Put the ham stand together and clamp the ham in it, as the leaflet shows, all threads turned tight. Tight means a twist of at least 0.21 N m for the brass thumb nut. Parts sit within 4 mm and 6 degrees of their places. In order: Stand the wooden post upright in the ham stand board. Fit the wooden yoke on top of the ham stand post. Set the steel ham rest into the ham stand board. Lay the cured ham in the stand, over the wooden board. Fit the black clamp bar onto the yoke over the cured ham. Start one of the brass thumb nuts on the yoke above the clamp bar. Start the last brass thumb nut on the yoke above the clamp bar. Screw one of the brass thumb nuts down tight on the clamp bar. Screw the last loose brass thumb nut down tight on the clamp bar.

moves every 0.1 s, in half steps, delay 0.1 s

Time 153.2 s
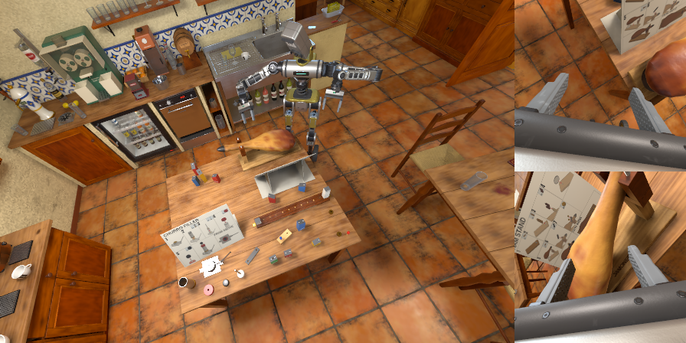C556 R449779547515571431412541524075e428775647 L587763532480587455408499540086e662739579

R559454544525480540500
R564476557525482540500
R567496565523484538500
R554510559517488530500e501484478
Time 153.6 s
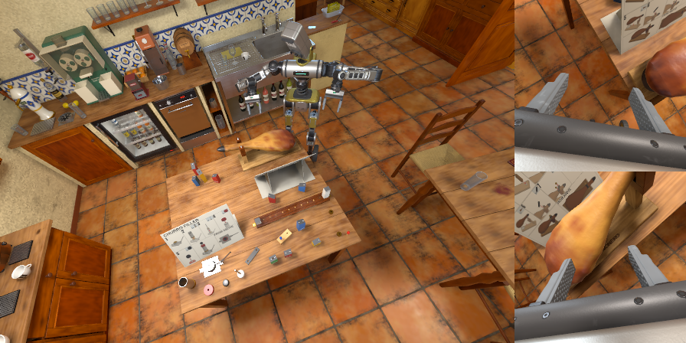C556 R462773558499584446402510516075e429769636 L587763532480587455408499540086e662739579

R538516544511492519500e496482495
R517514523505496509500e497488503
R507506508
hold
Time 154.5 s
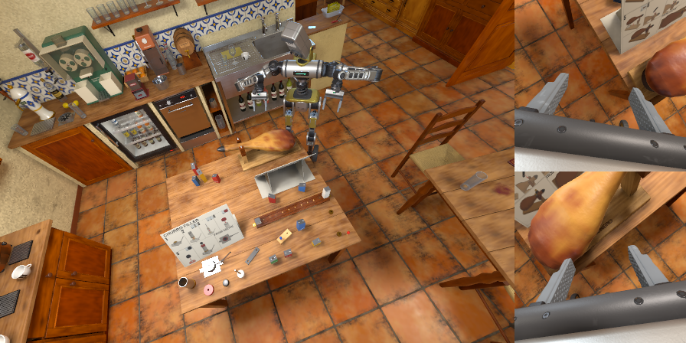C556 R467776564494587450401500513075e428766636 L587763532480587455408499540086e662739579

Re492468514
Re490466519
Re493468515
hold
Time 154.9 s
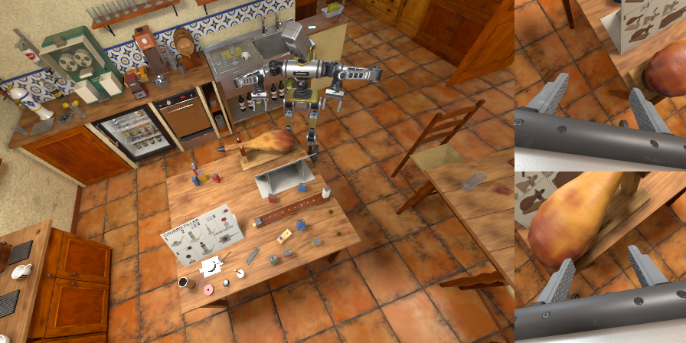C556 R467776564494587450401500513075e426760639 L587763532480587455408499540086e662739579

hold
hold
B499500501
B494500508
B486500521
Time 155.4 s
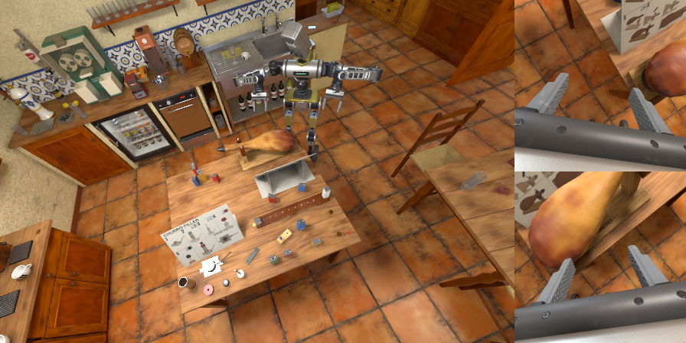C556 R467776564494587450401500513075e426759640 L587763532480587455408499540086e662739579

R503498501 B476499534
L503498503 B468499546
R503498501 L503498503 B461498556
L503498501500498500500 B455497565
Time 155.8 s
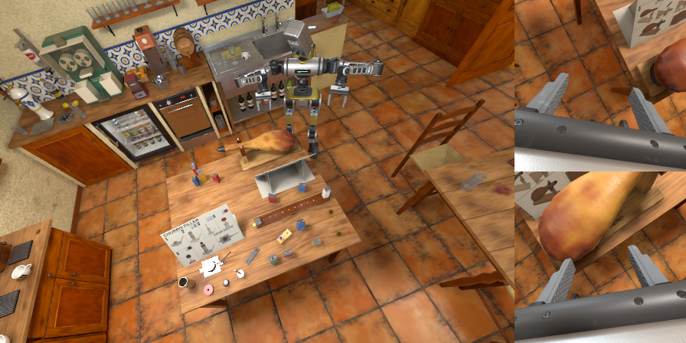C556 R478776565498587450400500504075e430759636 L600763544484587453405499531086e671739598

R503500501500498500500 B451497571
L500498504 B448497576
L501500502 B447496577
B447496577
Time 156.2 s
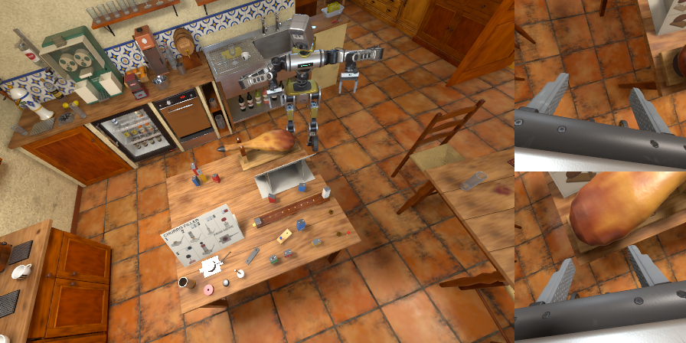C556 R504776572511587451402500479075e442759630 L628763581496587451400499507086e685739657

B449496574
B453497568
R499500498 B458497561
B465498552
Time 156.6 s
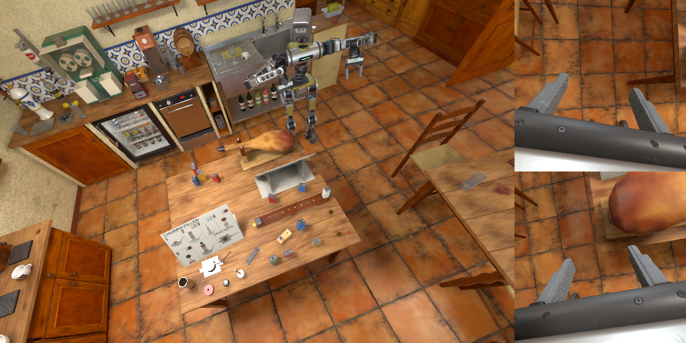C556 R523776583520587454408500461075e450759628 L644763615505587450401499488086e685739693

B472499541
R497500499 L499502496 B481500528
L499502496 B490500515
R497502497500502500500 L498502494 B498500504
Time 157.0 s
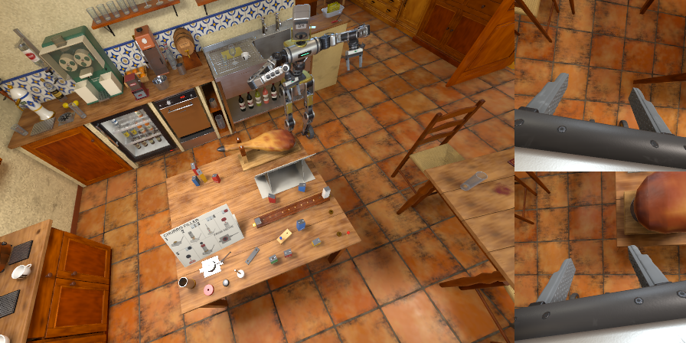C556 R535775592525587457413500450075e457759627 L650763638511587451403499476086e682739722

B504500500
B508500499
B512500499
B516500499
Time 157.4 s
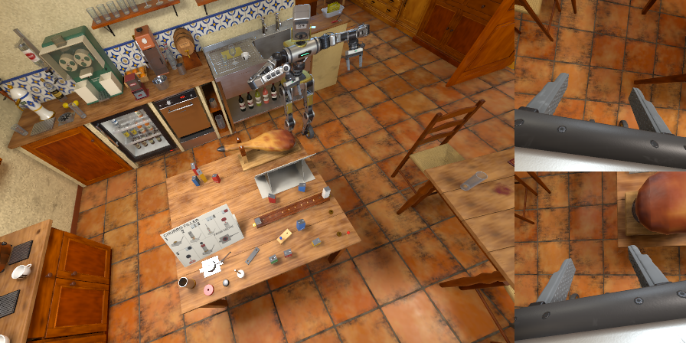C556 R536776590525587457413500450075e458759624 L651763637512587452403499475086e682739720

B520500499
B524500499
L500500500 B528500499
B532500499
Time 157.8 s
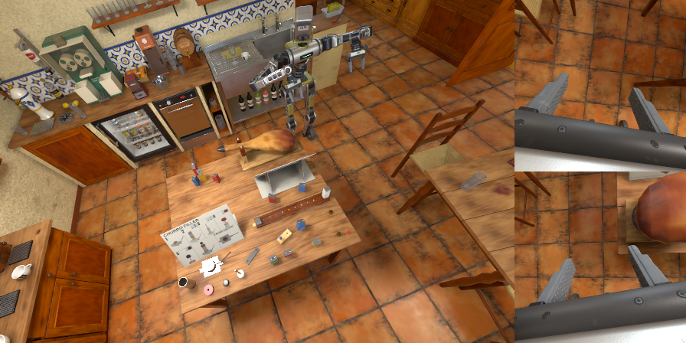C556 R539776582525586456413500450075e461759615 L654763628512587452403499475086e686739710

B536500498
B540500498
B544500498
B547500498
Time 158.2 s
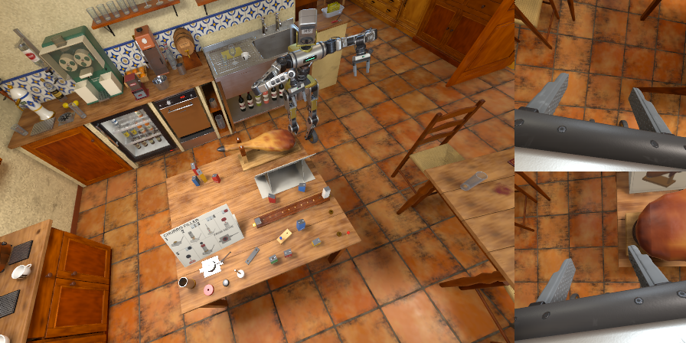C556 R544776567525587456413500451075e467759600 L659763613511587452403499476086e692739694

B550500497
B553500497
B556500497
B559500497
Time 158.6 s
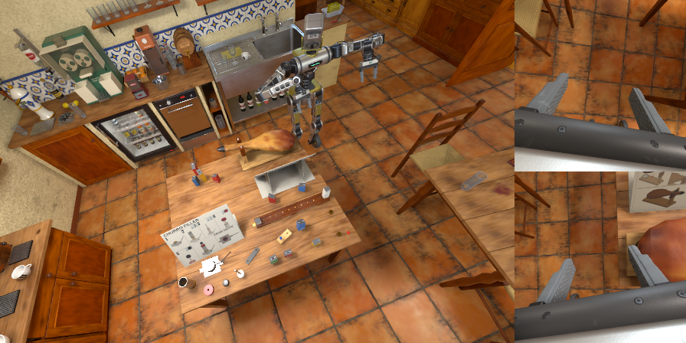C556 R551776547524587456413500452075e475759580 L667763592511587451403499477086e701739672

B561500497
B564500497
B566499497
B569499496
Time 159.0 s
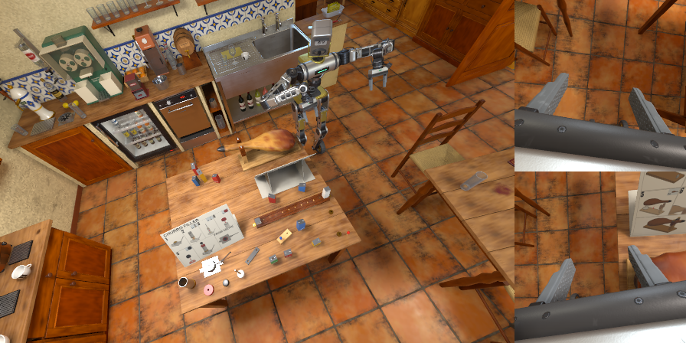C556 R558776526524587456412500452075e481759562 L675763570511587451403499477086e708739652

B570500496
B572500496
B573500497
B575500497
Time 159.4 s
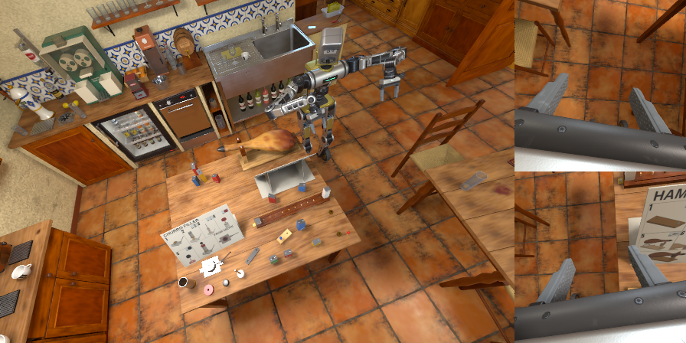C556 R569776494523587456412500453075e493759528 L685763537510587451402499479086e721739615

B576500496
B577499496
B577499496
R500500500 B577500496
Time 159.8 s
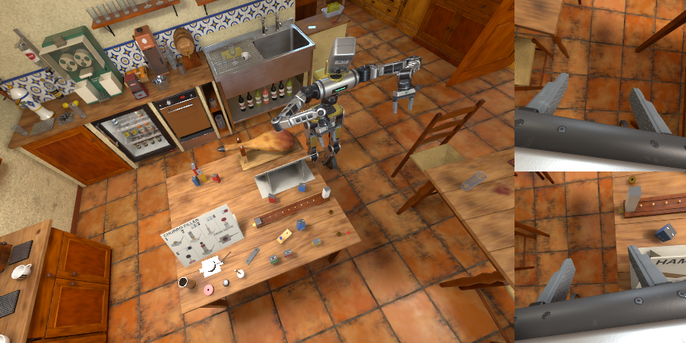C556 R577776468523587456411500454075e501759506 L694763509509587451402499480086e729739591

B577500496
B577500496
B577500496
B576500496
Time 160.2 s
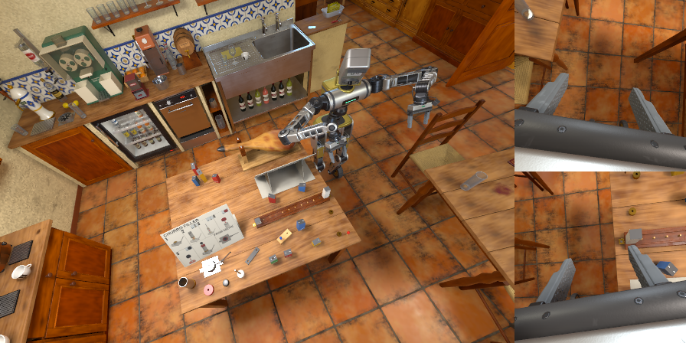C556 R588776433522587455411500455075e513759469 L705763473509587451402499481086e743739550

B576500496
B575499496
B573499496
B572500497
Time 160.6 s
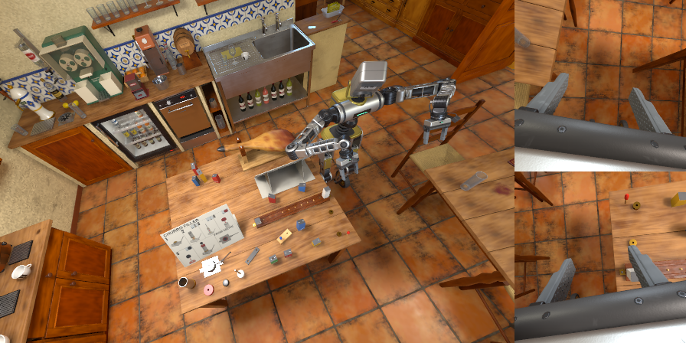C556 R595776406522587455410500456075e520759446 L713763445508587451402499482086e750739526

B570500497
B568500497
B566500496
B564500496
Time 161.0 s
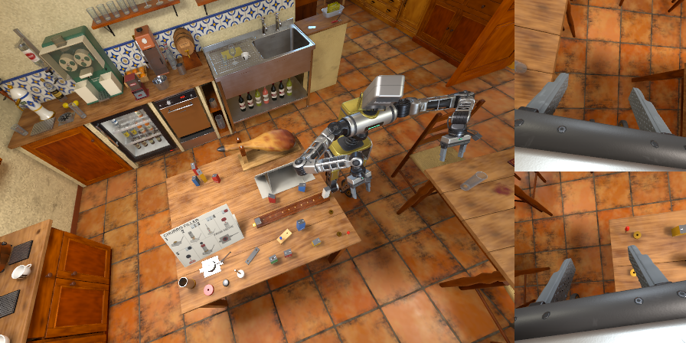C556 R604776374522587455410500457075e530759412 L723763412508587451401499483086e762739489

B562500497
B559500497
B556500497
B553500497
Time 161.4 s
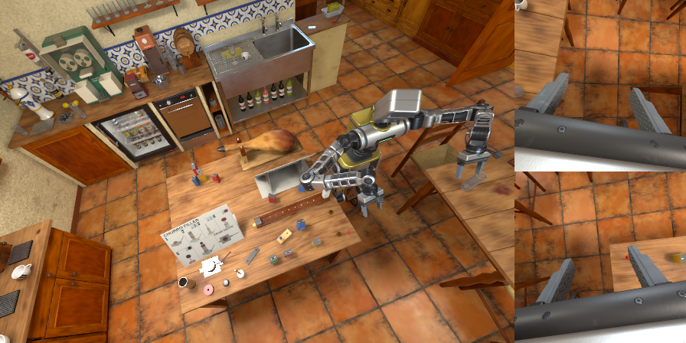C556 R611776350521587455409500458075e537759389 L730763386507587451401499484086e769739463

B550500498
B546500498
B543499498
B539499498
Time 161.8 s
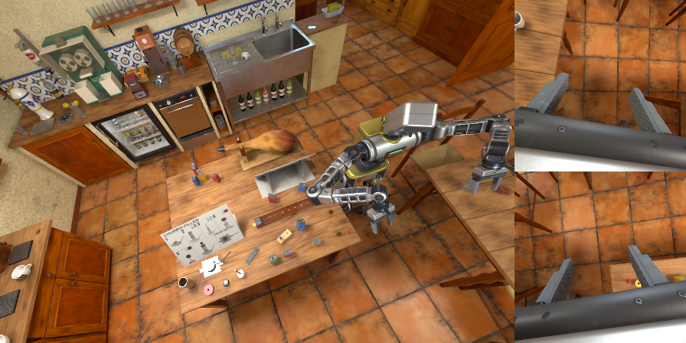C556 R616776332521587455409500459075e541759375 L734763368507587451401499485086e774739448

B536500498
B532501498
B528500499
B524500499
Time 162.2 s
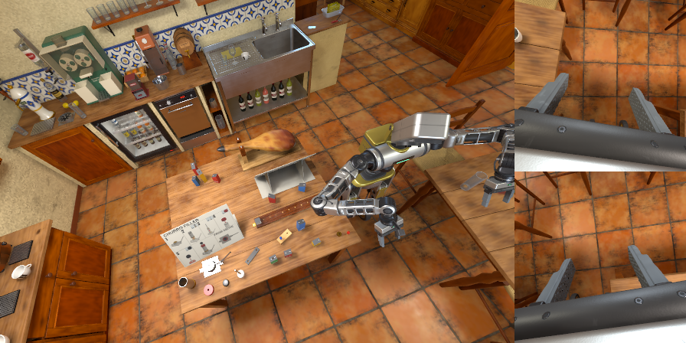C556 R620776316520587454409500459075e546759357 L739763351507587451401499485086e779739429

B520500499
B516500499
B512500499
B508500500
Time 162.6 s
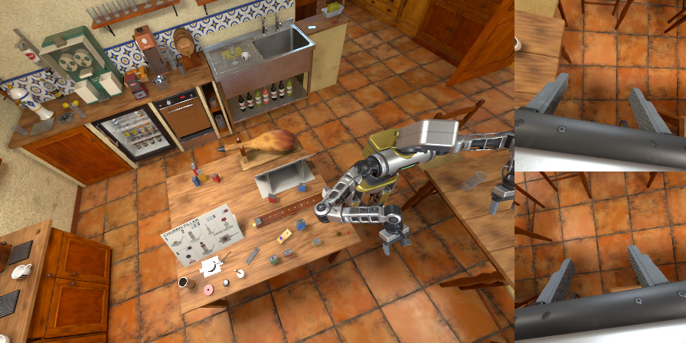C556 R621776309520587454409500460075e547759352 L740763343507587451401499485086e780739423

hold
hold
B501500499
B502500499
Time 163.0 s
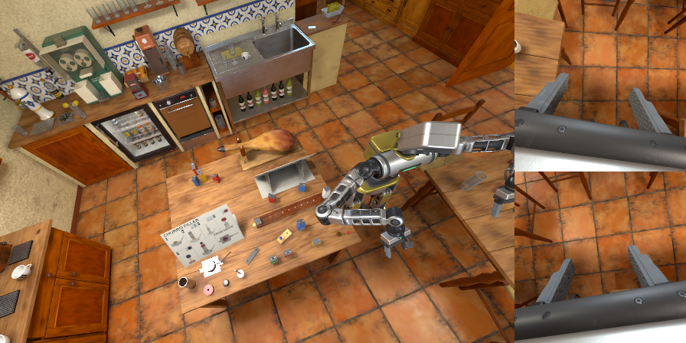C556 R622776307520587454409500460075e548759350 L741763342507587451401499485086e781739421

B504500500
B505500500
B505500500
B505500500
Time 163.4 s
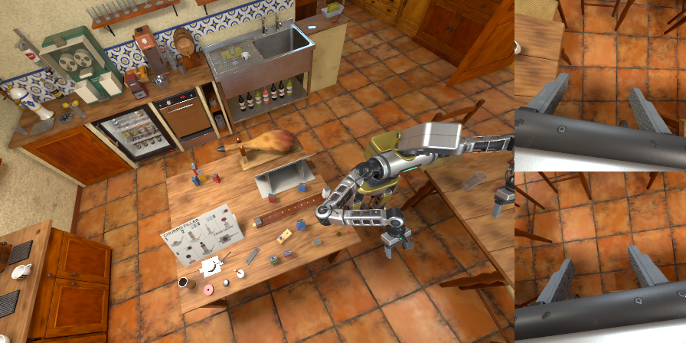C556 R622776305520587454408500460075e548759348 L741763340506587451401499486086e781739419

B506500500
B508500499
B509500499
B509500500
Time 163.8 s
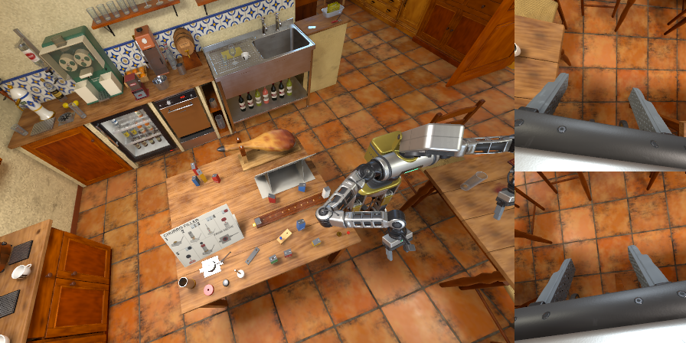C556 R623776303520587454408500460075e549759346 L742763338506587451401499486086e782739417

B509500500
B509500500
B510500499
B510500499
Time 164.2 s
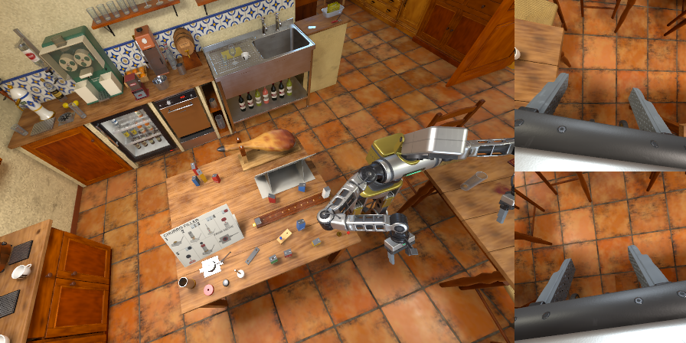C556 R624776299520587454408500460075e550759342 L743763333506587451401499486086e783739412

B511500499
B511500500
B511500500
B511500499
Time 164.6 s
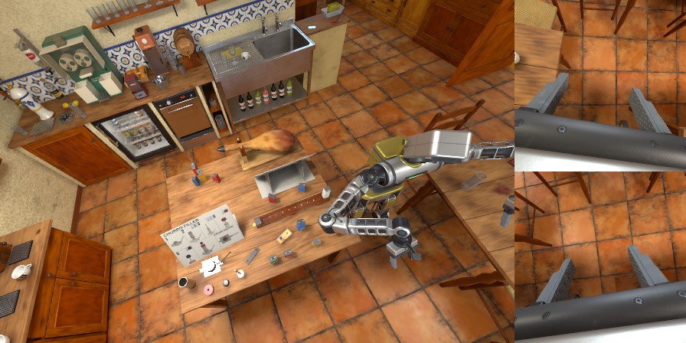C556 R625776295520587454408500460075e551759337 L744763328506587451401499486086e785739407

B511500499
B511500499
B510500500
B510500500
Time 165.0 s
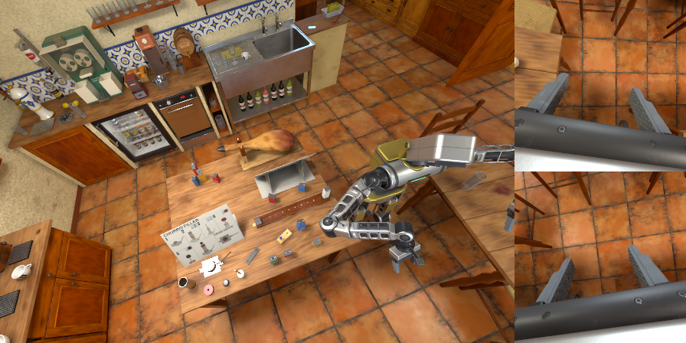C556 R626776291520587454408500460075e552759334 L745763324506587451401499486086e785739404

B510500500
B510500499
B509500499
B508500500
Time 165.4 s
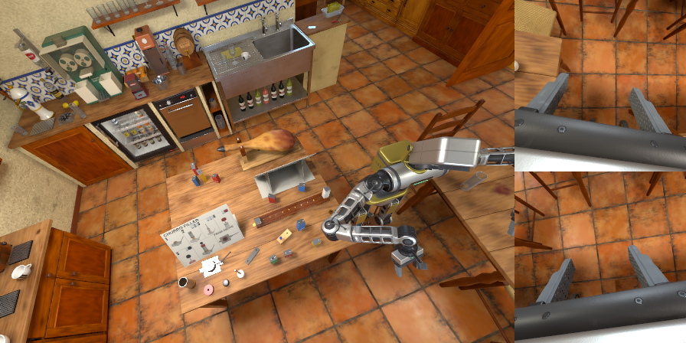C556 R627776286520587454408500460075e553759329 L746763320506587451401499486086e787739398

B507500500
B506500500
B506500499
B505500500
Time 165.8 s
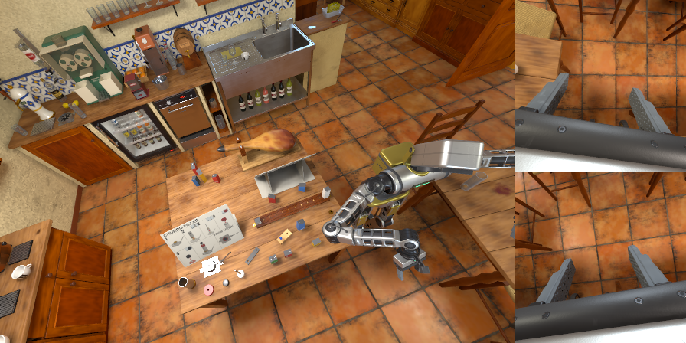C556 R627776283520587454408500460075e554759327 L747763317506587451401499486086e788739396

B504500500
B503500500
B503500499
hold
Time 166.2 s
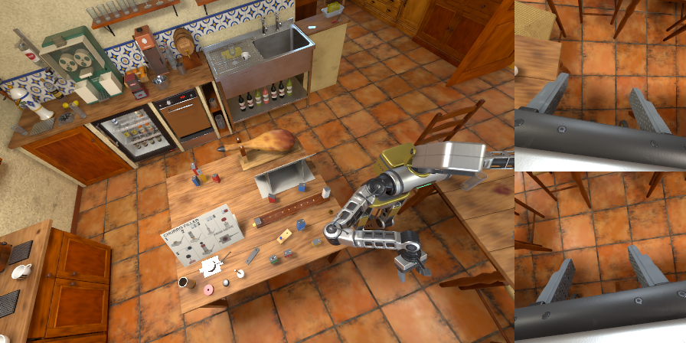C556 R628776282520587454408500460075e554759325 L747763315506587451401499486086e788739394

hold
hold
hold
hold
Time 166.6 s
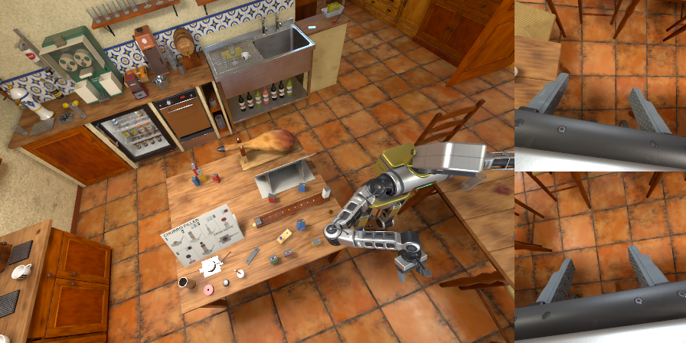C556 R628776282520587454408500461075e554759325 L747763315506587451401499487086e788739394

hold
hold
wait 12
B500500505
B500500518
